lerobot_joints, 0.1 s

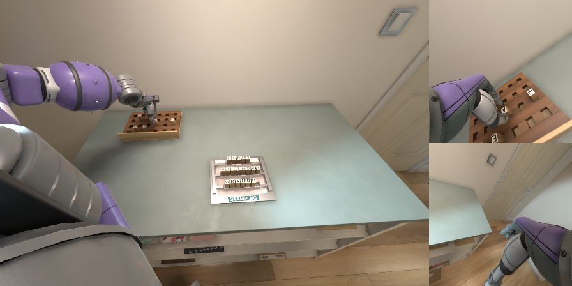R joints 19 121 17 131 86 -53 59, 440 -261 317, 0 0 -100, 100 0 0, 96, tips 15 -12 123, 21 106 124, 4 106 125, -13 107 122. L joints 118 102 -119 91 51 -38 64, 353 650 62, 0 1 -100, -65 -76 0, 10, tips 15 -29 124, 15 -65 125, 6 -43 74, -10 -40 66. Torso joints 424. Base. Head 46 47. Camera 144 57 524, 47 49 -74, 72 -69 0
{"right_j1.pos": 18.8, "right_j2.pos": 120.6, "right_j3.pos": 17.4, "right_j4.pos": 131.3, "right_j5.pos": 86.1, "right_j6.pos": -52.6, "right_j7.pos": 59.2, "right_grip.pos": 100, "right_thumb_x.pos": 15.0, "right_thumb_y.pos": -12.0, "right_thumb_z.pos": 123.1, "right_index_x.pos": 21.1, "right_index_y.pos": 105.6, "right_index_z.pos": 124.2, "right_middle_x.pos": 4.0, "right_middle_y.pos": 106.3, "right_middle_z.pos": 125.3, "right_ring_x.pos": -12.5, "right_ring_y.pos": 106.7, "right_ring_z.pos": 121.6, "left_j1.pos": 118.1, "left_j2.pos": 101.6, "left_j3.pos": -119.3, "left_j4.pos": 90.6, "left_j5.pos": 51.1, "left_j6.pos": -38.1, "left_j7.pos": 64.5, "left_grip.pos": 10, "left_thumb_x.pos": 14.5, "left_thumb_y.pos": -29.4, "left_thumb_z.pos": 124.3, "left_index_x.pos": 15.2, "left_index_y.pos": -64.9, "left_index_z.pos": 125.4, "left_middle_x.pos": 6.4, "left_middle_y.pos": -43.3, "left_middle_z.pos": 73.8, "left_ring_x.pos": -9.7, "left_ring_y.pos": -40.5, "left_ring_z.pos": 65.8, "t1.pos": 423.5, "forward.pos": 0.0, "left.pos": 0.0, "turn_left.pos": 0.0, "pan.pos": 46.1, "tilt.pos": 47.4}

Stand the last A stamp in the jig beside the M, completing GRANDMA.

{"right_j1.pos": 18.8, "right_j2.pos": 120.6, "right_j3.pos": 17.3, "right_j4.pos": 131.4, "right_j5.pos": 86.1, "right_j6.pos": -52.6, "right_j7.pos": 59.2, "right_grip.pos": 100, "right_thumb_x.pos": 14.9, "right_thumb_y.pos": -12.0, "right_thumb_z.pos": 123.1, "right_index_x.pos": 21.1, "right_index_y.pos": 105.6, "right_index_z.pos": 124.3, "right_middle_x.pos": 3.9, "right_middle_y.pos": 106.3, "right_middle_z.pos": 125.3, "right_ring_x.pos": -12.6, "right_ring_y.pos": 106.7, "right_ring_z.pos": 121.6, "left_j1.pos": 117.4, "left_j2.pos": 100.4, "left_j3.pos": -121.0, "left_j4.pos": 89.7, "left_j5.pos": 49.8, "left_j6.pos": -36.3, "left_j7.pos": 67.0, "left_grip.pos": 10, "left_thumb_x.pos": 14.6, "left_thumb_y.pos": -30.8, "left_thumb_z.pos": 124.3, "left_index_x.pos": 15.2, "left_index_y.pos": -63.2, "left_index_z.pos": 125.3, "left_middle_x.pos": 6.3, "left_middle_y.pos": -43.3, "left_middle_z.pos": 74.0, "left_ring_x.pos": -9.7, "left_ring_y.pos": -40.4, "left_ring_z.pos": 65.3, "t1.pos": 423.5, "forward.pos": 0.0, "left.pos": 0.0, "turn_left.pos": 0.0, "pan.pos": 46.0, "tilt.pos": 47.4}
